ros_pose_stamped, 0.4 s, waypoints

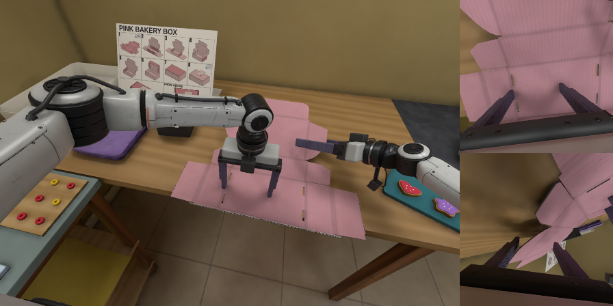R 686 -109 908, 49 77 -41, -65 63 42, 90. L 500 54 865, 0 0 -100, 2 -100 0, 120. Base. Head 14 46. Camera 148 19 1375, 67 16 -72, 23 -97 0
right_pose: {position: {x: 0.6865, y: -0.1092, z: 0.9083}, orientation: {x: -0.222, y: 0.809, z: 0.367, w: 0.402}}
right_gripper: {position: 0.0904}
left_pose: {position: {x: 0.4999, y: 0.0535, z: 0.8650}, orientation: {x: -1.000, y: -0.008, z: 0.000, w: 0.000}}
left_gripper: {position: 0.1202}
base: {forward: 0.0000, left: 0.0000, turn_left: 0.000}
head: {pan: 0.236, tilt: 0.808}

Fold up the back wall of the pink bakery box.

right_pose: {position: {x: 0.6406, y: -0.0894, z: 0.9383}, orientation: {x: -0.354, y: 0.760, z: 0.348, w: 0.419}}
right_gripper: {position: 0.0764}
left_pose: {position: {x: 0.4990, y: 0.0533, z: 0.8610}, orientation: {x: -1.000, y: -0.006, z: 0.001, w: 0.001}}
left_gripper: {position: 0.1204}
base: {forward: 0.0000, left: -0.0001, turn_left: 0.000}
